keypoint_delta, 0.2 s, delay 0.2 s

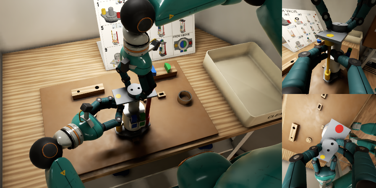R 11 534 433, 1 100 -1, 76 -1 -66, 31, tips 0 -23 144, 12 25 146, -12 25 146. L -37 594 411, 65 21 73, 75 0 -67, 2, tips 0 10 145, 12 -9 147, -12 -10 147. Base. Camera 770, 4 79 61, 100 -6 0

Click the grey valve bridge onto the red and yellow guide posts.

R501501500514500489486500513t500505499i500497499m500496499 L500499501497501502503501496t500480490i500517492m500517493 B500500500
